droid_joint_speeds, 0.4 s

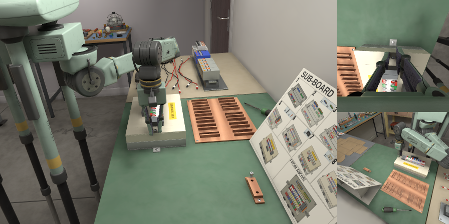R joints -40 92 68 142 -110 -102 162, 466 -142 80, -1 0 -100, -100 -6 1, 16. Torso joints 615. Base. Camera 521 -891 527, -1 88 -47, 100 -2 -6

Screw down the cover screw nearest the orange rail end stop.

[-0.08, 0.16, 0.06, -0.01, -0.04, 0.16, -1.02, 0.87, 0.002, 0.000, 0.000, 0.000]
